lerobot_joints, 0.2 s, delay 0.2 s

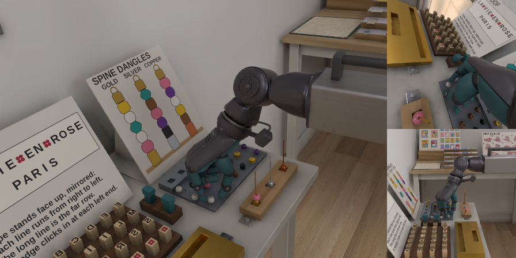R joints -24 90 163 26 -66 -44, 655 369 825, -7 -2 -100, 43 90 -5, 7, tips 15 29 122, 15 66 123, 6 36 87, -9 31 78, -18 32 70. Torso joints 528. Base. Camera 186 635 1300, 76 -39 -51, -51 -85 -11
{"j1.pos": -24.4, "j2.pos": 90.1, "j3.pos": 163.1, "j4.pos": 25.6, "j5.pos": -66.5, "j6.pos": -44.2, "grip.pos": 7, "thumb_x.pos": 15.2, "thumb_y.pos": 29.2, "thumb_z.pos": 121.6, "index_x.pos": 15.5, "index_y.pos": 65.5, "index_z.pos": 122.6, "middle_x.pos": 6.3, "middle_y.pos": 36.4, "middle_z.pos": 86.7, "ring_x.pos": -8.5, "ring_y.pos": 31.2, "ring_z.pos": 78.1, "little_x.pos": -18.2, "little_y.pos": 32.3, "little_z.pos": 70.2, "t1.pos": 528.0, "forward.pos": 0.0, "left.pos": 0.0, "turn_left.pos": 0.0}

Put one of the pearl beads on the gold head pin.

{"j1.pos": -24.4, "j2.pos": 89.7, "j3.pos": 162.8, "j4.pos": 25.7, "j5.pos": -66.1, "j6.pos": -44.4, "grip.pos": 6, "thumb_x.pos": 15.2, "thumb_y.pos": 31.7, "thumb_z.pos": 122.1, "index_x.pos": 15.4, "index_y.pos": 65.7, "index_z.pos": 122.5, "middle_x.pos": 6.0, "middle_y.pos": 36.4, "middle_z.pos": 86.9, "ring_x.pos": -8.7, "ring_y.pos": 31.4, "ring_z.pos": 77.8, "little_x.pos": -18.3, "little_y.pos": 32.8, "little_z.pos": 71.1, "t1.pos": 528.0, "forward.pos": 0.0, "left.pos": -0.1, "turn_left.pos": 0.0}
